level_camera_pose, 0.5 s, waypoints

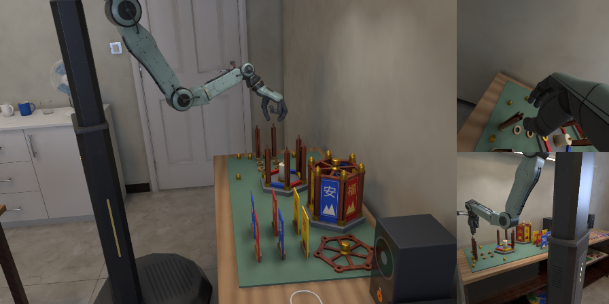R 183 545 1728, 0 100 -1, 98 0 -19, 35, tips 19 29 148, 30 83 150, 8 83 150, -13 49 80. Base. Camera 774, -3 38 92, 100 7 0
R546636682500600499598500481035t500500500i500500500m500500500r500500500 B500500500

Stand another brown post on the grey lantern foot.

R545637684500600500598500482035t500499500
